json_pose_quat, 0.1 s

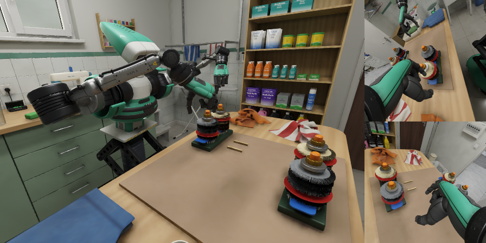R 499 -146 228, -15 27 -95, 86 50 1, 47, tips 15 4 124, 15 89 125, 6 43 74, -10 40 66, -22 39 59. L 432 220 228, 0 0 -100, -26 96 0, 28, tips 15 -17 124, 15 -76 125, 6 -44 74, -10 -41 66, -22 -39 60. Base. Camera 734 -709 413, -46 82 -35, 88 48 -3
{"right": {"position": [0.499, -0.146, 0.228], "rotation": [0.131, -0.492, -0.857, -0.081], "gripper": 0.047, "thumb": [0.015, 0.004, 0.124], "index": [0.015, 0.089, 0.125], "middle": [0.006, 0.043, 0.074], "ring": [-0.010, 0.040, 0.066], "little": [-0.022, 0.039, 0.059]}, "left": {"position": [0.432, 0.220, 0.228], "rotation": [0.002, 0.133, -0.991, 0.000], "gripper": 0.028, "thumb": [0.015, -0.017, 0.124], "index": [0.015, -0.076, 0.125], "middle": [0.006, -0.044, 0.074], "ring": [-0.010, -0.041, 0.066], "little": [-0.022, -0.039, 0.060]}, "base": [0.000, 0.000, 0.000]}

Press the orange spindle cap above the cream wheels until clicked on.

{"done": true}
